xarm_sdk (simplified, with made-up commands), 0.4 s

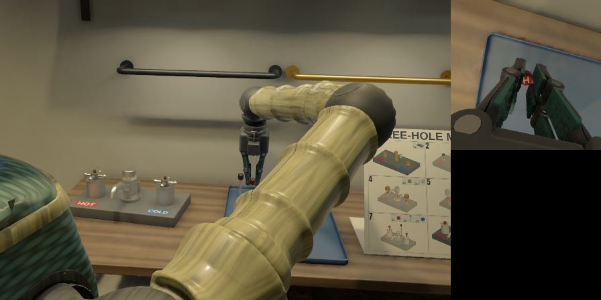R 975 -76 71, 18 5 -98, 23 -97 0, 13. Base. Camera -203 -393 536, 90 31 -30, 33 -94 2
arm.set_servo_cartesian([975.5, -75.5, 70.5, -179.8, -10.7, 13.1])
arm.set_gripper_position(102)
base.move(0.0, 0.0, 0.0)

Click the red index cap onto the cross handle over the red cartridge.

arm.set_servo_cartesian([959.5, -48.7, 103.3, -179.1, -18.7, 11.5])
arm.set_gripper_position(0)
